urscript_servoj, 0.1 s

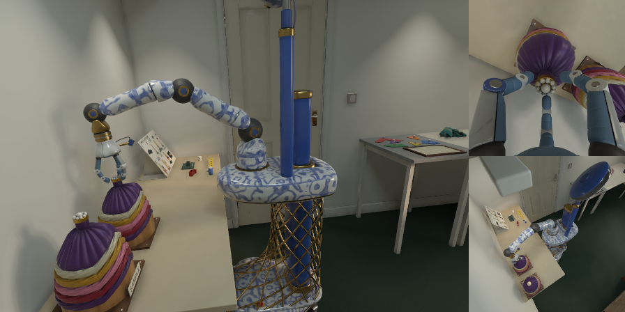R joints -12 49 1 57 1 79 -78, 621 130 274, -10 1 -100, 0 100 0, 49, tips 0 -32 147, 28 16 146, -28 16 146. Torso joints 585. Base. Camera 225 1066 610, -8 -95 -30, -99 10 -7
servoj([-0.2121, 0.8552, 0.0089, 0.9932, 0.0194, 1.3862, -1.3540])
rq_move(167)
set_thumb([0.000, -0.032, 0.147])
set_index([0.028, 0.016, 0.146])
set_middle([-0.028, 0.016, 0.146])
set_torso([0.585])
set_base([0.000, 0.000, 0.0000])

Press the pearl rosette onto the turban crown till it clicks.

servoj([-0.2108, 0.8221, 0.0111, 0.9830, 0.0179, 1.4281, -1.3526])
set_thumb([0.000, -0.032, 0.146])
set_index([0.028, 0.017, 0.147])
set_middle([-0.029, 0.016, 0.146])
